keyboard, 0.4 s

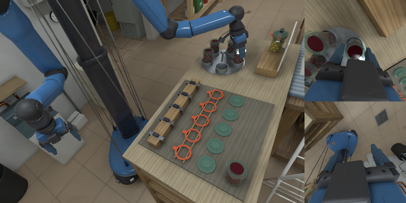R -470 584 365, 0 100 0, -86 0 -52, 94. L 374 627 871, 24 97 2, 8 0 -100, 65. Base. Camera 719, -14 73 67, 98 19 0

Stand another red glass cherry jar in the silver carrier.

L> f1 z15
